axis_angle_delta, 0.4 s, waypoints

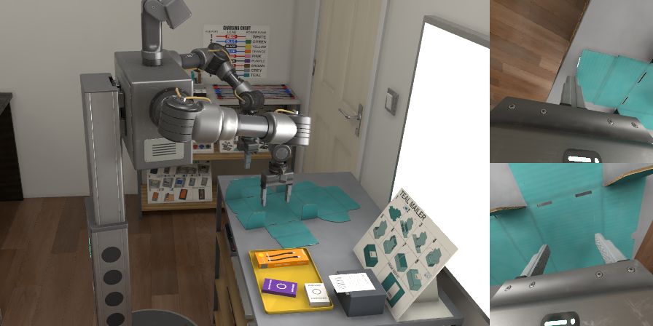R 496 -5 857, 0 0 -100, -100 -5 0, 86. L 496 304 857, 0 0 -100, 4 -100 0, 0. Base. Camera -245 -1581 1821, 33 84 -43, 94 -34 5

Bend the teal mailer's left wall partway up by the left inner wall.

right position: -0.1 0.1 -1.6; rotation: 0.09 0.19 0.98 1.3
left position: -0.1 0.1 -1.2
base: 0.0 0.0 -0.1
